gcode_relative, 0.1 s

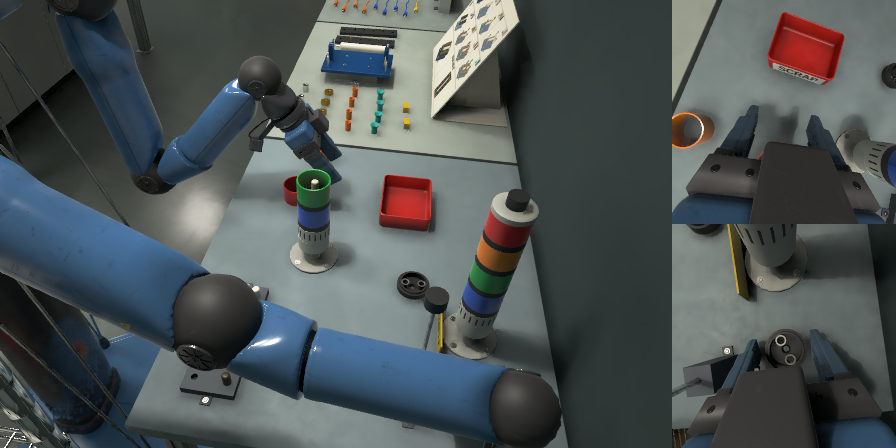R 720 -206 842, 2 49 -87, 100 -5 0, 68. L 480 231 908, 58 5 -82, 8 -100 0, 68. Base. Camera 544 -560 1503, -5 72 -69, 100 9 2

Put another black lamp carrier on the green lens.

T1 G91 G1 X0.0 Y0.0 Z0.0 A0.0 B0.0 C0.0 S50.3
